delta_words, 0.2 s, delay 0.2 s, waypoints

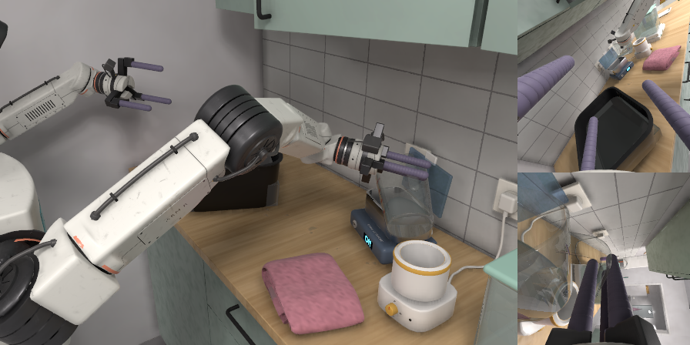R 340 426 903, 92 15 -36, 32 -82 47, 17. L -287 335 1266, 95 11 -30, -32 39 -86, 116. Camera 693, -1 42 91, 100 3 0

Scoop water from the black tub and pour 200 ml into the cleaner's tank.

R up 3 away 4 tipnear 2 close 10 L right 0 tipaway 0
